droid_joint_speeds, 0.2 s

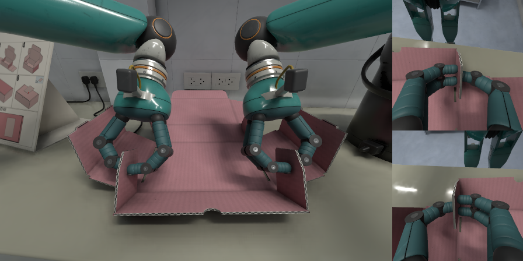R joints 85 39 -82 78 115 -105 -37, 372 -138 50, -61 -13 -78, -9 99 -9, 0, tips 0 -9 129, 12 7 130, -12 7 130. L joints 85 34 -80 76 115 -105 -32, 368 100 50, -62 12 -78, 7 99 10, 0, tips 0 9 129, 12 -7 130, -12 -7 129. Torso joints 487. Base. Head 0 27. Camera 198 0 213, 89 0 -46, 0 -100 0

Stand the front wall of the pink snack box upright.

[0.16, -0.09, -0.23, -0.23, 0.05, 0.11, -0.16, 1.00, 0.000, 0.000, 0.000, 0.000, 0.000, 0.000, 0.000, 0.000, 0.000, 0.13, -0.08, -0.18, -0.23, 0.01, 0.09, -0.16, 1.00, 0.000, 0.000, 0.000, 0.000, 0.000, 0.000, 0.000, 0.000, 0.000, -0.006, -0.002, 0.000, 0.00, 0.00, 0.00]
